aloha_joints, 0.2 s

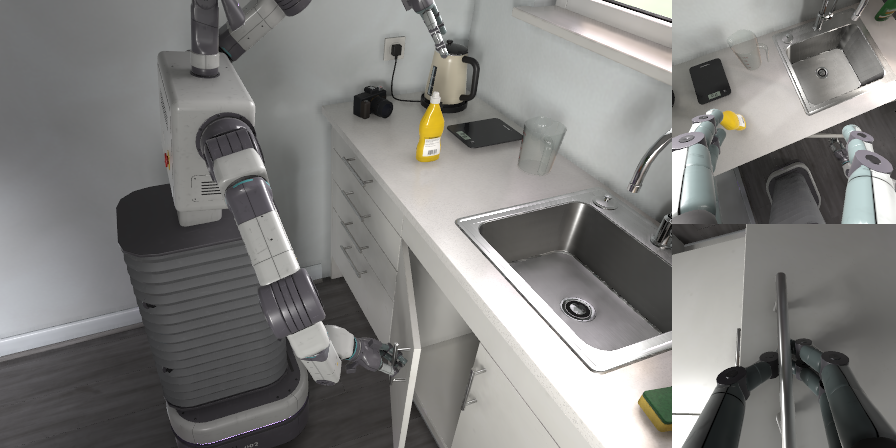R joints 18 72 -84 92 -61 -46 60, 402 -456 614, 81 -11 -57, 15 99 1, 0, tips 0 -1 143, 12 2 145, -12 1 144. L joints 135 -1 -89 49 -76 88 -62, 596 -132 1352, 47 -20 -86, -42 -91 -2, 126, tips 0 75 145, 12 -74 147, -12 -74 147. Torso joints 239. Camera -73 -1208 1736, 28 75 -60, 94 -35 1
[2.361, -0.013, -1.556, 0.856, -1.331, 1.528, -1.074, 1.00, 0.000, 0.075, 0.145, 0.012, -0.074, 0.147, -0.012, -0.074, 0.147, 0.312, 1.264, -1.467, 1.598, -1.070, -0.798, 1.048, 0.00, 0.000, -0.001, 0.143, 0.012, 0.002, 0.145, -0.012, 0.001, 0.144, 0.239]

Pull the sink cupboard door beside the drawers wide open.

[2.361, -0.013, -1.557, 0.856, -1.331, 1.528, -1.075, 1.00, 0.000, 0.075, 0.145, 0.012, -0.074, 0.147, -0.012, -0.074, 0.147, 0.227, 1.245, -1.486, 1.684, -1.036, -0.961, 0.998, 0.00, 0.000, 0.021, 0.128, 0.012, -0.016, 0.134, -0.012, -0.016, 0.134, 0.239]
